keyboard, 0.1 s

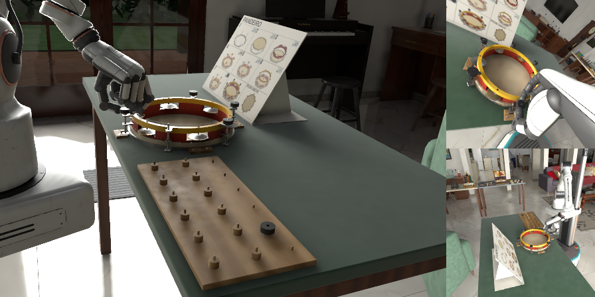R -229 370 1087, 0 100 1, 100 0 -9, 7, tips 24 45 154, 26 85 156, 9 62 94, -14 58 84, -30 58 75. Base. Camera 426, 2 38 92, 100 -6 0

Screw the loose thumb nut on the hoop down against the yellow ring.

> e11 x7 middle 0 1 -1 ring 0 0 -1 little 0 0 -1
